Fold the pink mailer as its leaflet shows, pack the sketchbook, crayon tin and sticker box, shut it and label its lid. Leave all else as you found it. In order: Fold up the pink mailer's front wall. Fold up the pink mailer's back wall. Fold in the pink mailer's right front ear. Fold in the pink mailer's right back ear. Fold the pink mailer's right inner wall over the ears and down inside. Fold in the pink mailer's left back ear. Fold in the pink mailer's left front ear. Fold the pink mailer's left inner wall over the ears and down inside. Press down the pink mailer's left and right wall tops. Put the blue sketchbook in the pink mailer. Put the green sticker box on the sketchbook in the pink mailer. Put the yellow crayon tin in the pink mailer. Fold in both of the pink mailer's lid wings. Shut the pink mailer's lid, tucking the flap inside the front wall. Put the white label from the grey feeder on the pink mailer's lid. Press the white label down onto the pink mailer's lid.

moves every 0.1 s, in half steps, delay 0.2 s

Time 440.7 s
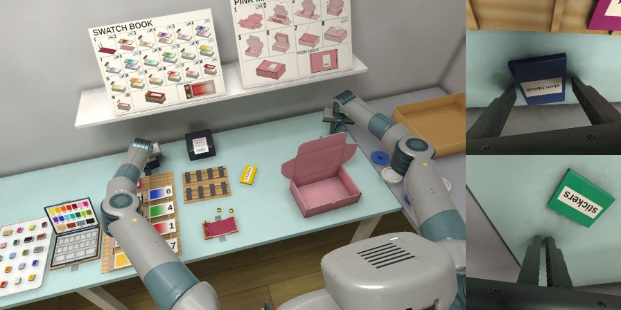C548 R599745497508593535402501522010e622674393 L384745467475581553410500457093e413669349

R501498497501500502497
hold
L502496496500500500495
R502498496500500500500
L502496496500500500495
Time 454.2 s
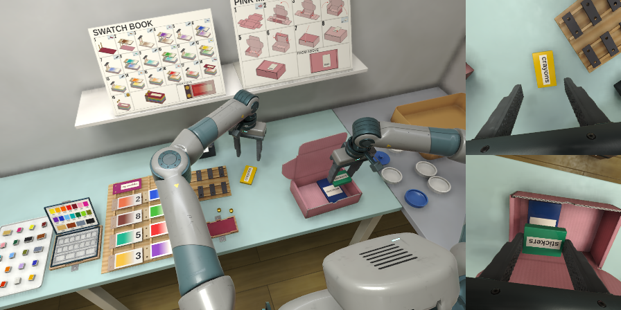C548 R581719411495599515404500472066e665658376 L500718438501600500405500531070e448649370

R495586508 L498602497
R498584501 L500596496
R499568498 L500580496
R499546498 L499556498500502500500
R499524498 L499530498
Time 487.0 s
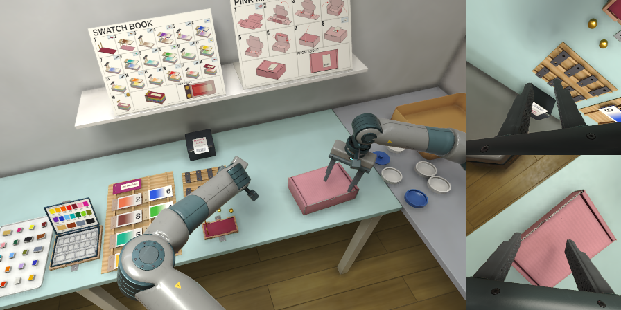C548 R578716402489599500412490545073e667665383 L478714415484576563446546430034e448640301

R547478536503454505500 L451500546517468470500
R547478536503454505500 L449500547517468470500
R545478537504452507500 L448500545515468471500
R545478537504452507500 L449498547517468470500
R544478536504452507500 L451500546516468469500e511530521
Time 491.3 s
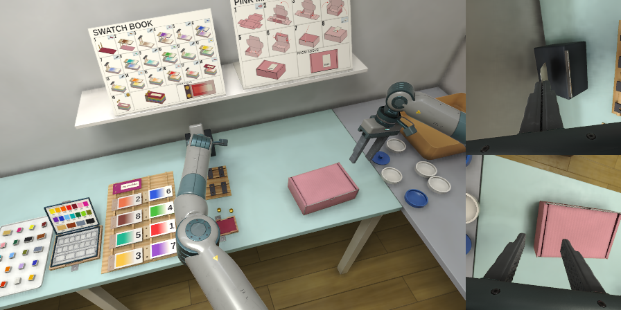C548 R599707420480598493407479470060e681664379 L449709461482561577514579440000e467661324

hold
hold
L543496477500498500500
L582498461
L614498448500498500500
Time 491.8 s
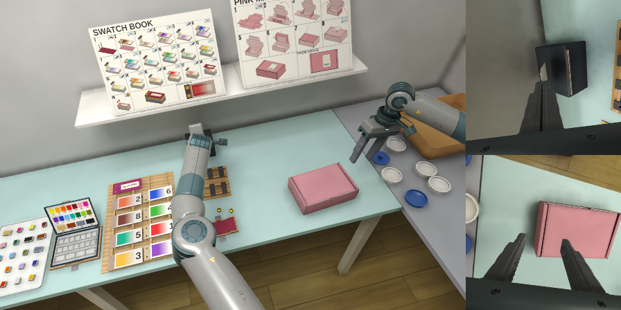C548 R599707421480598493407479470060e681664379 L449708461482562577514579440000e466660323

L621498444e484462482
L624500444500498500500
L622502445
L622502445499498498500
L622500445499498498500
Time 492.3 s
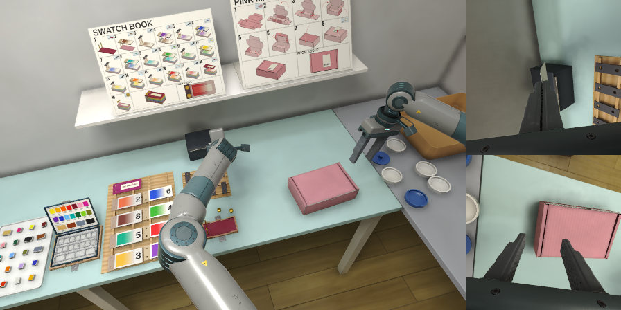C548 R599707420480598494407479470060e681664379 L470708451481561577515579441000e461652318

L624498444
L624498444500498500500
L622498445500498500500e532488524
L620500447500496500500e541488531
L621500448e549490535
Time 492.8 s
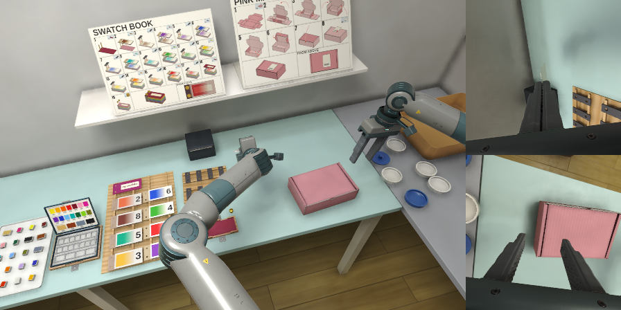C548 R599707421480598493407479470060e681664379 L493709441480561576516579441000e463649319

L620500447e553494538
L622500445500498500500e558494539
L622498445
L622500445500498500500
L620500447
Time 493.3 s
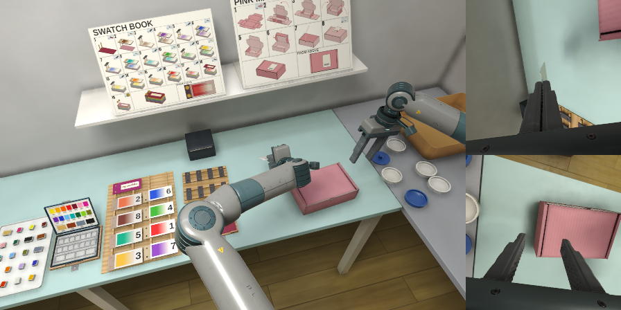C548 R599707421480598493407479470060e681664379 L522709429478561576517579441000e472646326

L620500447499498498500
L621500448
L625502453500498500500
L626506459500496500500e607502541
L625512469
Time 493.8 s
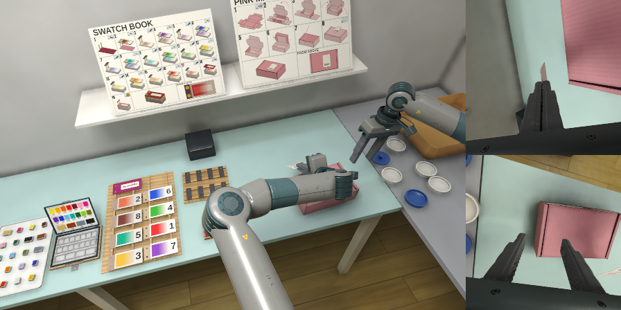C548 R599707421480598493407479470060e681664379 L548709417478561576518579441000e488646334

L619514478
L584512486500500500500
L545506492
hold
hold
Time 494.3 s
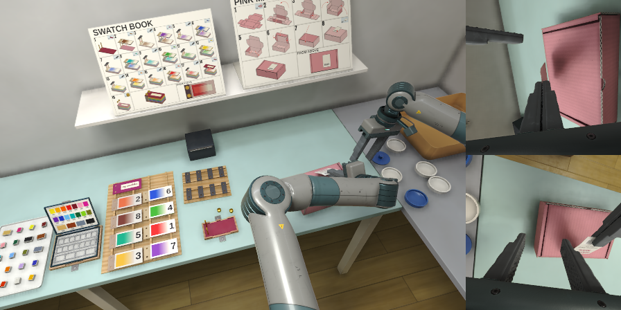C548 R600707421480598493407479470060e681664379 L572711412476561575519579442000e510647341

hold
hold
hold
hold
L496496498
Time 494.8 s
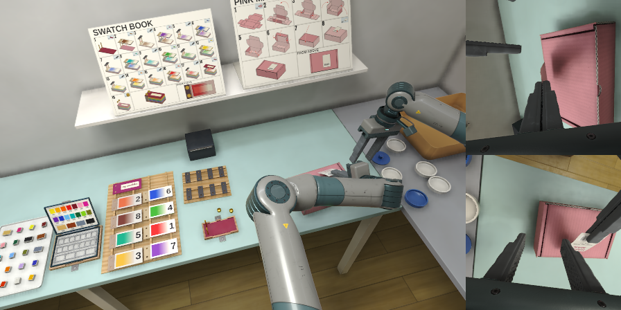C548 R599707421480598494407479470060e680664379 L575712411476561575519579442000e512648342

hold
hold
L498496497
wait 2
R474510500 L497510499
R449522502502500499460 L498520501
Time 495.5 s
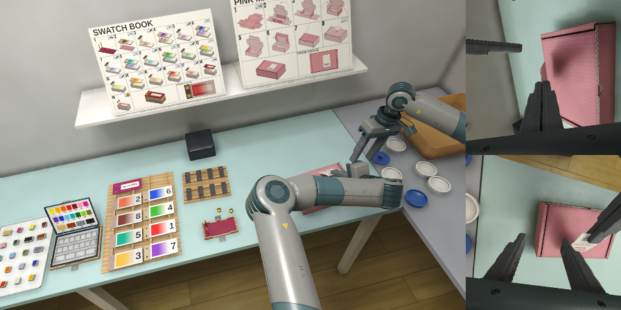C548 R599707421480598494407479470060e681664379 L575712411476561575519579441000e511647342

R430532502502500499460 L497530502
R424536504502500499460e438508518 L497532502
R426536503500500500480e439510516 L500534496
R427538502 L502534489
R431542499 L505536485
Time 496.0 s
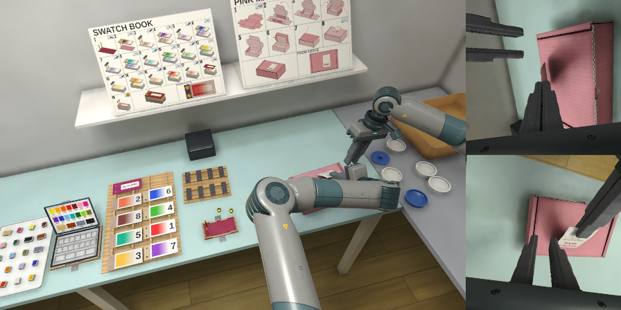C548 R590712421480598494407479470018e673666381 L575716412476561575519579442000e512650342

R433548496 L505536485
R442558492 L504538483
R455562489 L504534483
R472560490 L501522487
R487550494 L500510493500500500514
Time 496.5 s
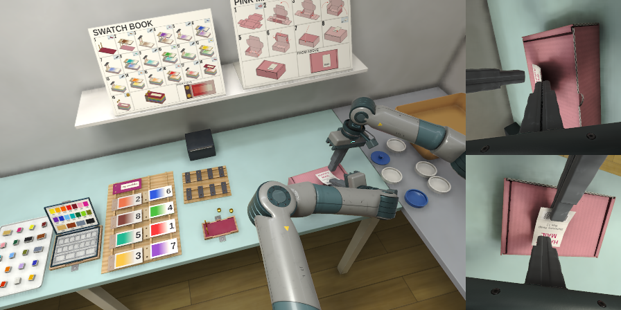C548 R575722422480598493407479470000e661670384 L576725410476561575519579441000e513656343

R497532495 L500500496
L500494493
L504490483
L505484471499500498500
L497466447488500496500
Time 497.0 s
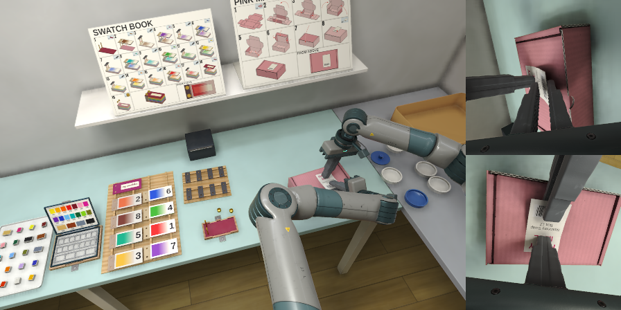C548 R572730421480598494407479470000e659674384 L576727408476561575519579442014e513658343

R500508496 L479448430478500492500
R498494494 L448438431470500491500
R501480487 L424436442466500488540
R513476454 L406438453464500488540
R523480426 L399436458464500488540
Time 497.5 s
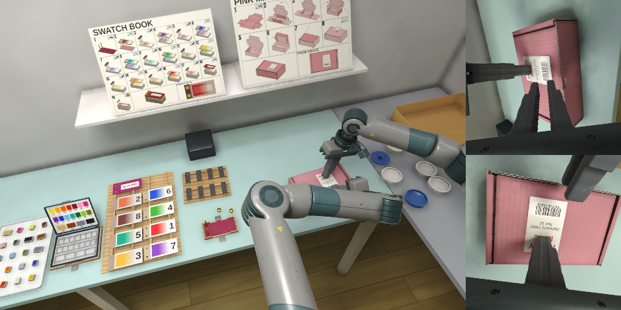C548 R572730421480598494407479470000e659674384 L573720398479569569521572434014e506652341

R525504427 L398438459465500489536e391458444
R516526451 L404442462467500490500
R505528478 L431460473476500492500
R502510492
R508464497 L488492493
